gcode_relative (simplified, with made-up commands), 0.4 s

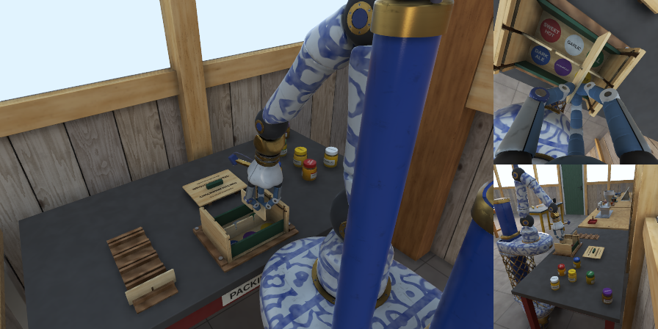R 349 27 109, 15 4 -99, 1 -100 -3, 0, tips 0 -10 146, 6 4 145, -5 4 145. Base. Camera -234 419 660, 73 -44 -52, -54 -84 -5

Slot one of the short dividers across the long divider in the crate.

G91 G1 X0.1 Y-0.4 Z-5.2 A0.0 B0.0 C0.0 S21.7
